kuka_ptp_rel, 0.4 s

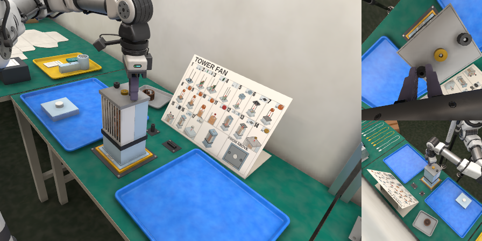R joints -43 91 79 138 81 96 125, 526 -142 255, 1 0 -100, 66 75 0, 15. Torso joints 689. Base. Camera 36 -550 607, 74 38 -56, 52 -84 13

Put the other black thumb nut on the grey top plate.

PTP_REL {A1 0.21, A2 -1.33, A3 -0.63, A4 0.10, A5 0.53, A6 1.44, A7 28.96}
GRIP(25.4)
